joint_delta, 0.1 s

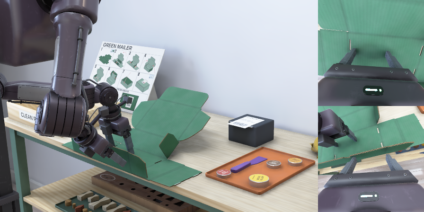R joints -29 21 -58 107 57 -24 17, 279 -61 56, 72 2 -70, -12 -98 -15, 89. L joints -4 6 -38 92 21 -72 17, 407 50 17, 25 0 -97, -2 -100 0, 90. Torso joints 932. Base. Camera -669 -1229 631, 68 68 -27, 70 -71 -4

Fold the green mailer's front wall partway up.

R461580514556464444502477 L496493512481488515497501 T499 B500500500
